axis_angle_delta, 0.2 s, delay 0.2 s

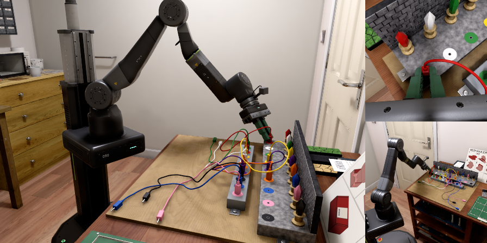R 646 321 56, 65 -5 -76, -8 -100 0, 11. Camera 1119 -547 407, -69 66 -30, 69 73 0

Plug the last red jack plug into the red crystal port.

position: 0.0 0.0 0.0; rotation: 0.84 0.12 0.54 0.1; gripper: 2.6
